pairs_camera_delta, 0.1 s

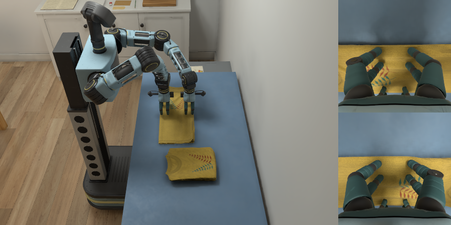R -24 -22 1868, 3 73 69, 3 -69 73, 52, tips 18 -34 131, 19 34 131, -19 34 131, -19 -34 131. L 115 -23 1862, 3 72 69, -2 69 -72, 52, tips 19 34 131, 19 -34 131, -19 -34 131, -19 34 131. Base. Camera 1290, -3 -73 -69

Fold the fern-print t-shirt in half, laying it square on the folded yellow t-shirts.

R: position x=+0 y=+2 z=+2 rotation rx=+0.0 ry=+0.1 rz=+0.0 grip=+1 thumb thumb_x=+0 thumb_y=+0 thumb_z=+0 index index_x=+0 index_y=+0 index_z=+0 middle middle_x=+0 middle_y=+0 middle_z=+0 ring ring_x=+0 ring_y=+0 ring_z=+0 | L: position x=-1 y=+3 z=+2 rotation rx=-0.1 ry=+0.0 rz=+0.0 grip=+1 thumb thumb_x=+0 thumb_y=+0 thumb_z=+0 index index_x=+0 index_y=+0 index_z=+0 middle middle_x=+0 middle_y=+0 middle_z=+0 ring ring_x=+0 ring_y=+0 ring_z=+0 | base forward=+0 left=+0 turn_left=+0.0
